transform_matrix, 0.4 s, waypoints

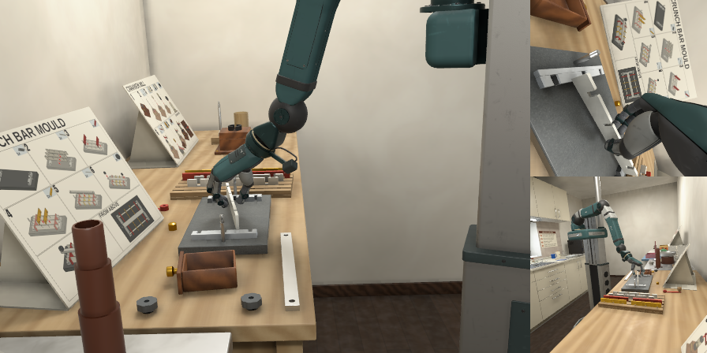R 53 622 62, 39 26 -88, -55 83 0, 20, tips 15 29 125, 22 64 125, 4 64 126. Base. Camera -927 73 412, 87 42 -26, 42 -91 -5
matrix: -0.738 -0.551 0.390 0.053 -0.487 0.834 0.258 0.622 -0.468 0.000 -0.884 0.062; gripper: 0.020; thumb: 0.015 0.029 0.125; index: 0.022 0.064 0.125; middle: 0.004 0.064 0.126
base: 0.000 0.000 0.000

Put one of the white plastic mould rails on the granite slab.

matrix: -0.745 -0.545 0.385 0.053 -0.481 0.838 0.256 0.622 -0.462 0.005 -0.887 0.062; gripper: 0.008; thumb: 0.015 0.036 0.125; index: 0.022 0.061 0.126; middle: 0.004 0.058 0.126
